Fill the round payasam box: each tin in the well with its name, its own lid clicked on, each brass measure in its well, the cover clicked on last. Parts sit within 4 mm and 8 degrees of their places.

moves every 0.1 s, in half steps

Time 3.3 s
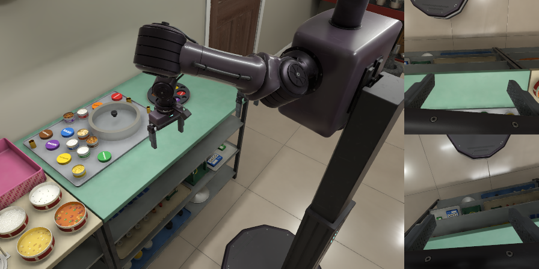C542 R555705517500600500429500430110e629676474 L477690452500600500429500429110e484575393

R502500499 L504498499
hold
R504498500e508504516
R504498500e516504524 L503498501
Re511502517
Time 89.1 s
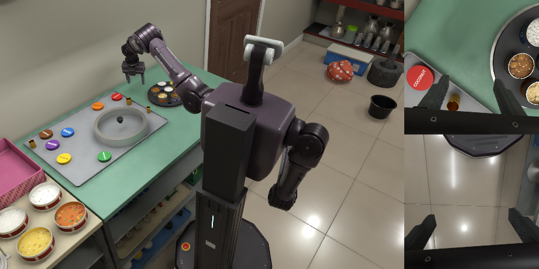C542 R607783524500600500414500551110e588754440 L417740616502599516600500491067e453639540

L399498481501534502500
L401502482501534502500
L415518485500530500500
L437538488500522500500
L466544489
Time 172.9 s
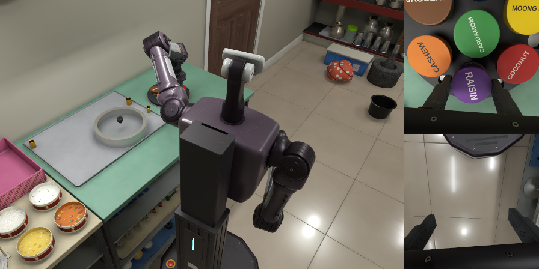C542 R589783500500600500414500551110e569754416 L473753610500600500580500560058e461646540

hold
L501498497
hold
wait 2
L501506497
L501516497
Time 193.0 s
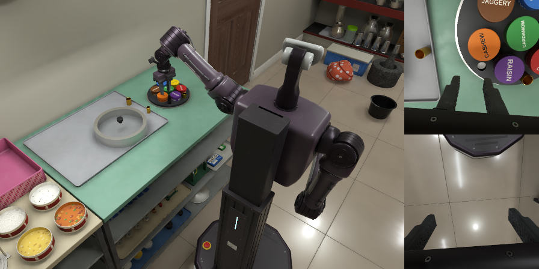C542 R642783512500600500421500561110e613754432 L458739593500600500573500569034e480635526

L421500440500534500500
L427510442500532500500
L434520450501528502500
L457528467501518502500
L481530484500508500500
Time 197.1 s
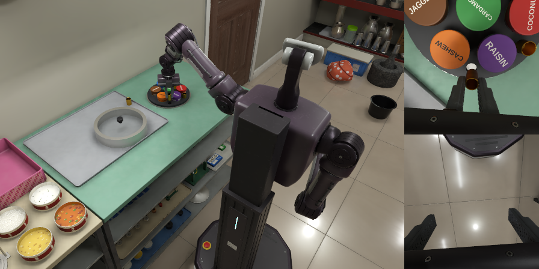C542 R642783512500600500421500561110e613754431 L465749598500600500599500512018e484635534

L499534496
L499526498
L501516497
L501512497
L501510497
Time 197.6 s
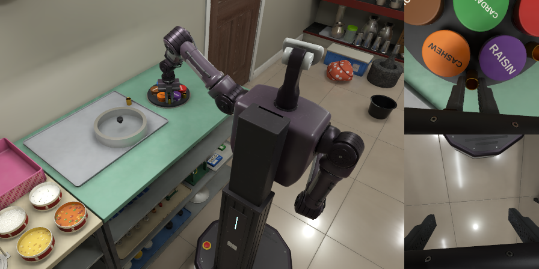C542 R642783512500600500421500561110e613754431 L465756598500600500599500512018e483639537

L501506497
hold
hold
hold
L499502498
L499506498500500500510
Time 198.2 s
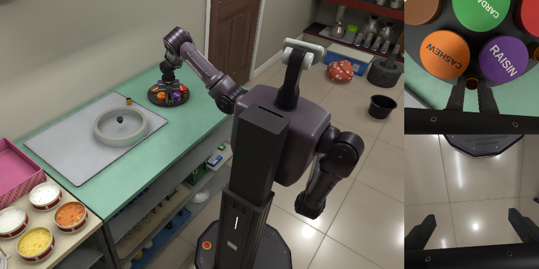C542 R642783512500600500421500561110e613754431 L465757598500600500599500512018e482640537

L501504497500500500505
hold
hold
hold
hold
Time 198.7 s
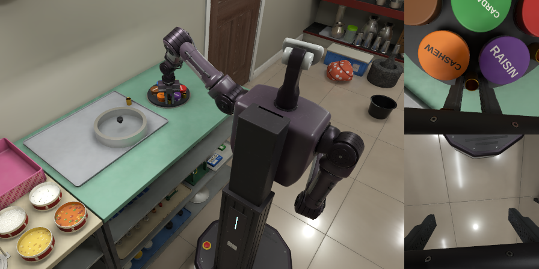C542 R642784512500600500421500561110e613754432 L465758598500600500599500512023e482640537

hold
hold
hold
L499478498
L499454498
L492432497
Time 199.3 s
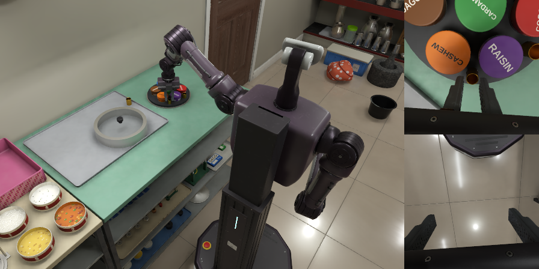C542 R642783512500600500421500561110e613754431 L465751598500600500599500512023e483638536

L478422498500502500520
L449436500500506500500
L421462500500508500500
L407484503500508500500
L403496503500508500500
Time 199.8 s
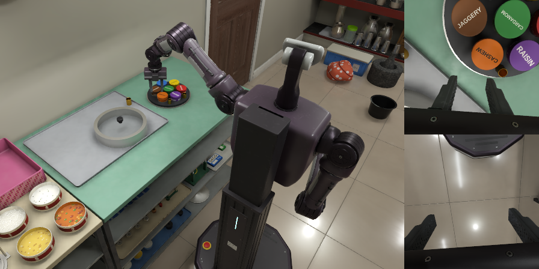C542 R642783512500600500421500561110e613754432 L449740598500600500600500507043e485635535

L402498501500508500500
L404496500500508500500
L404498500500508500500
L406500502501510502500
L411510502503508501500
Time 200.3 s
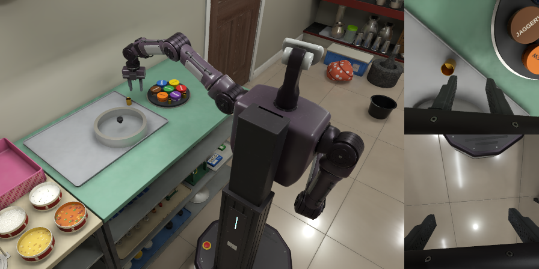C542 R642783512500600500421500561110e613754431 L420740600500600500600500498043e481648543

L423518501503506501500
L451524500501504502500
L476524499501502502500
L495514498
L501504497
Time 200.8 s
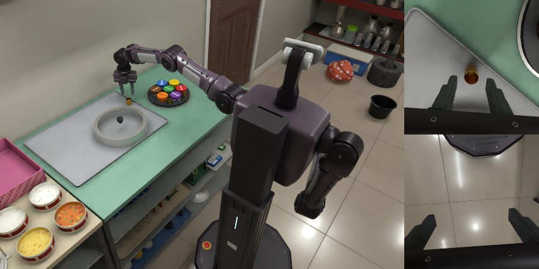C542 R642783512500600500421500561110e613754431 L410746600500600500600500495043e477663547

hold
hold
L500518496
L500540496
L501550497
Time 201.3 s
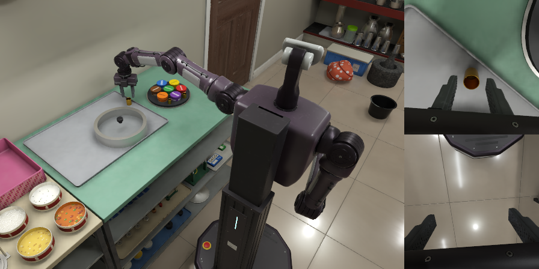C542 R642783512500600500421500561110e613754431 L410750600500600500600500496043e477666547

L501544497500500500476
L501526497
L501508497
hold
hold
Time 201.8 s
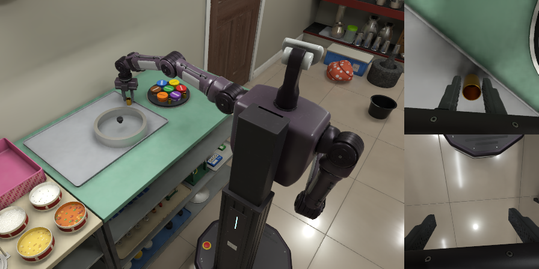C542 R642783512500600500421500561110e613754431 L410757600500600500600500496031e476671548

hold
hold
hold
L500498496500500500493
L500498496500500500504
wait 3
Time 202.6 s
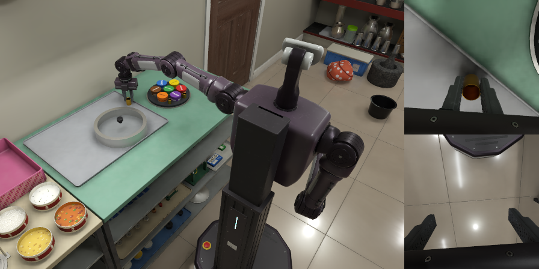C542 R642783512500600500421500561110e613754431 L410757600500600500600500496025e476671548

L502498495
hold
hold
L505474496
L511450500500504500500
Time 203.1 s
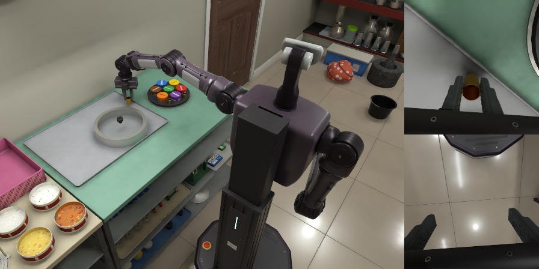C542 R642783512500600500421500561110e613754431 L410754600500600500600500495025e477669548

L533434513500512500500
L559436527500520500500
L579450538500526500500
L592470544500530500500
L594484545502532499500
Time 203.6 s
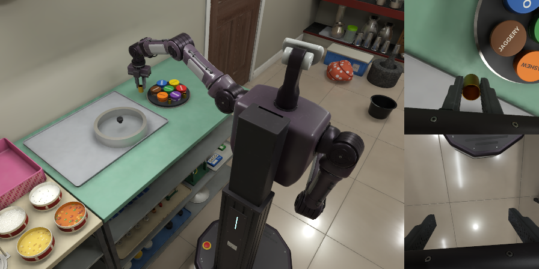C542 R642784512500600500421500561110e613754432 L427742609499600499597501476025e485651549

L593490548501532497500
L593494548499532498500
L595498547500534500500
L595498547502534499500
L595496547501532497500
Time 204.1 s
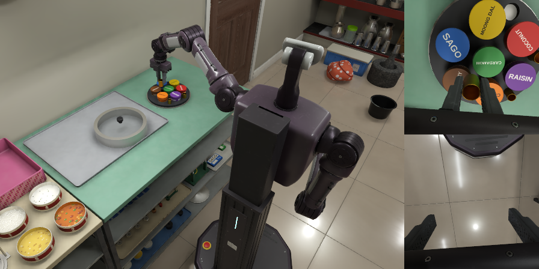C542 R642783512500600500421500561110e613754431 L456741625500600500583500444025e496644555

L593496548502532499500
L593498546500532500500
L590502545500530500500
L581506539502528499500
L560512528502520499500
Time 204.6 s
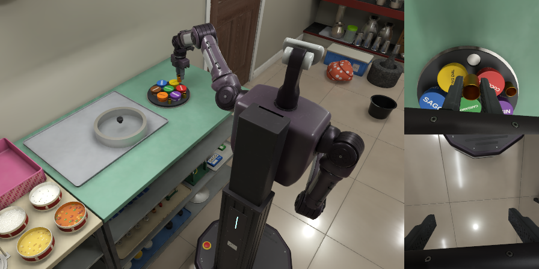C542 R642784512500600500421500561110e613754431 L480743637500600500563500423025e507644562

L535516514500512500500
L515510505
L504500500
L501496497502500499500
hold
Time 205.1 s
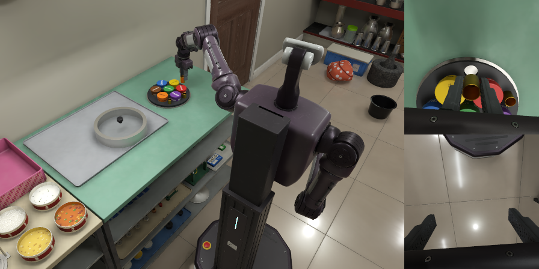C542 R642783512500600500421500561110e613754431 L483745639500600500560500420025e510646564

hold
L499498496
hold
hold
L499496498
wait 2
L499498496
hold
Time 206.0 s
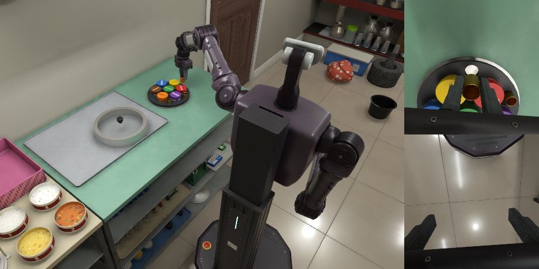C542 R642783512500600500421500561110e613754431 L483745639500600500561500420025e509646564

L500506496
L501522497
L501534497
L501536497
L501530497
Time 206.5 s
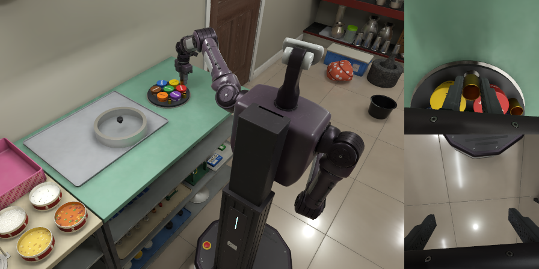C542 R642783512500600500421500561110e613754431 L483753639500600500561500420025e509650565

L500520496
L501512497
L501510497
L501508497
hold
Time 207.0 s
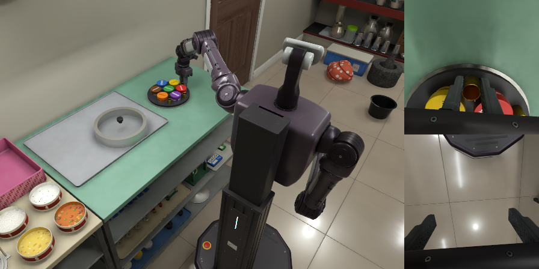C542 R642783512500600500421500561110e613754431 L483757639500600500561500420025e509653567

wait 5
L503496497
hold
hold
hold
L499502498
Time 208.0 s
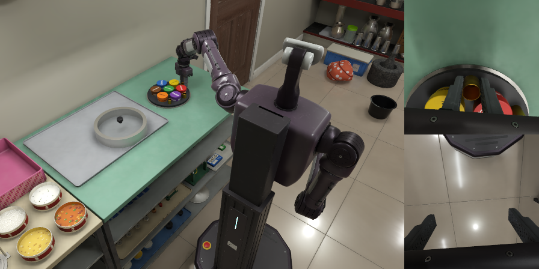C542 R642783512500600500421500561110e613754431 L483757639500600500561500420025e509653566

L499504498500500500510
L500502496500500500506
hold
hold
hold
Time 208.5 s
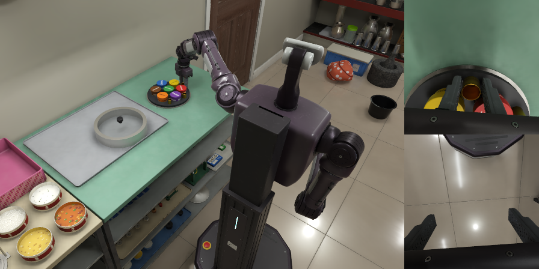C542 R642783512500600500421500561110e613754431 L483758639500600500561500420031e509653567

hold
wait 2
L501474497
L500446496
L500420494500498500500
L492408484500494500515
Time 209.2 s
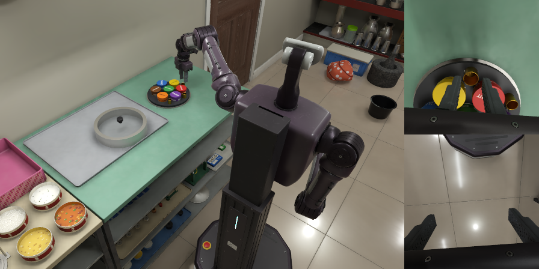C542 R642783512500600500421500561110e613754431 L483745639500600500561500421031e509647564

L475416462500486500500
L456436440500476500500
L443464423500470500500
L437486415500466500500e460470451
L437498413498464501500e456480453
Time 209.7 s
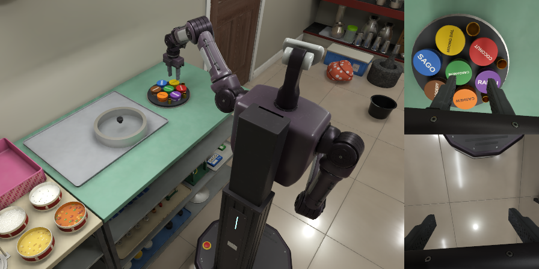C542 R642784512500600500421500561110e613754431 L470733623500600501578501437046e503633551

L437500413498464501500e461482455
L435498414500464500500e468484455
L435496414500466500500
L437496413498466501500
L437498413498464501500
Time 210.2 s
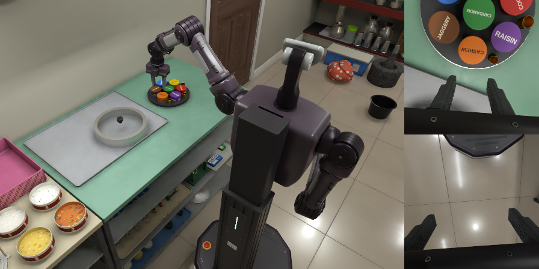C542 R642783512500600500421500561110e613754432 L451734597500600500595500470046e494628537

L436500415500464500500
L436498415500464500500
L437498413500464500500
L437498413500466500500
L435496414500466500500
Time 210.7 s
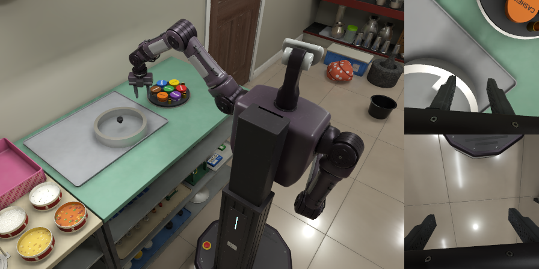C542 R642783512500600500421500561110e613754432 L433734573500600500600500504046e487627524

L435496414498464501500
L437498413498464501500
L437500415500466500500
L439500418501466502500
L444502425501470502500
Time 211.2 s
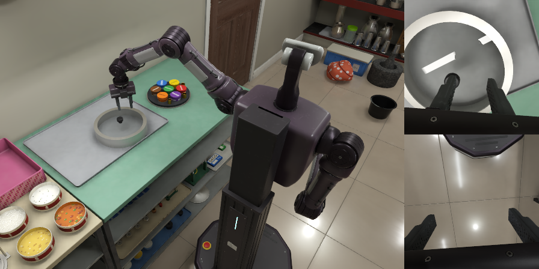C542 R642783512500600500421500561110e613754432 L415734550500600500593500537046e481629514

L459508443500478500500
L476512464498486501500
L489508483498492501500
L498502494
hold
hold
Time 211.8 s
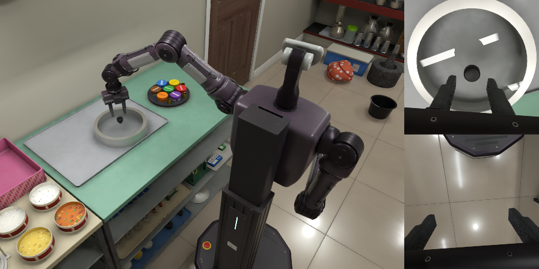C542 R642783512500600500421500561110e613754432 L410736544500600500589500546046e478632512

hold
hold
L500500500
hold
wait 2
L502522499
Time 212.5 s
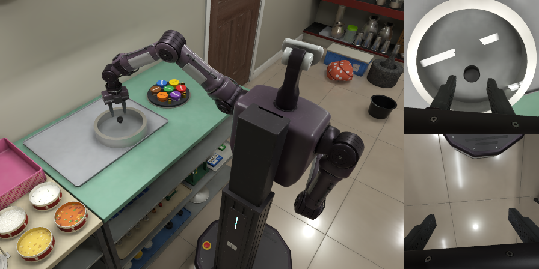C542 R642783512500600500421500561110e613755432 L410737544500600500589500546046e478632512

L502544499
L502552499
L499548498501500502473
L501528497
L501508497
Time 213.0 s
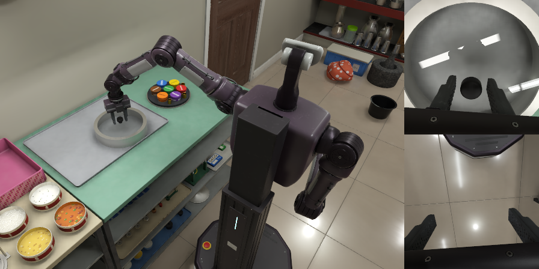C542 R642783512500600500421500561110e613755432 L410748544500600500589500546046e474638513

L501500497
hold
hold
hold
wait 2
L503474501
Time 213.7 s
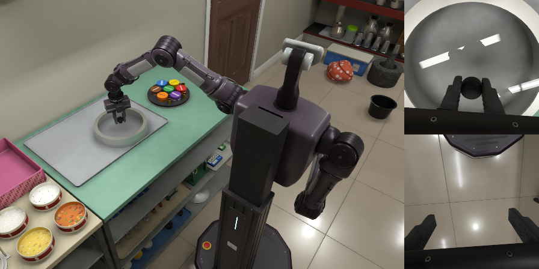C542 R642783512500600500421500561110e613755432 L410748544499600500589501546029e474638513

L507450506
L523436526
L539434551
L549448571
L555468582
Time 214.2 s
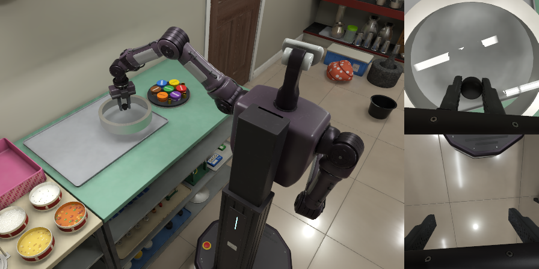C542 R642783512500600500421500561110e613754432 L418734555499600500589501546029e481630515

L559484587501500497500
L559492587
L559496587
L559496587
L561496586e503514542
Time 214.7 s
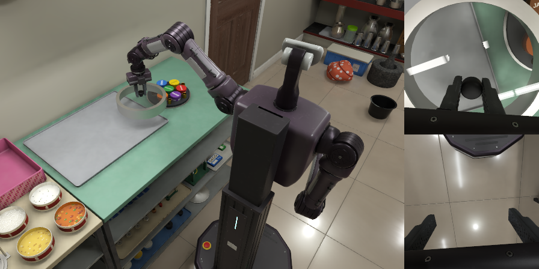C542 R642783512500600500421500561110e613755432 L434732580500600500589500546029e484630525

L559496587
L559496587
L559496587
L559496587
L558498585
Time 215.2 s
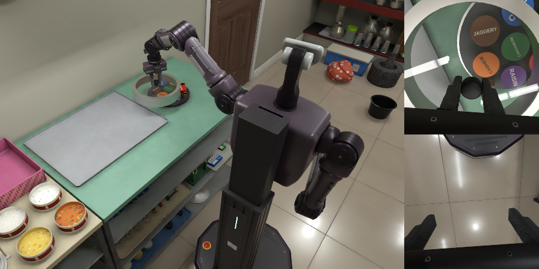C542 R642783512500600500421500561110e613754431 L449732603500600499589500546029e488634539

L557502581
L551504572
L537510552
L522516530
L509508512
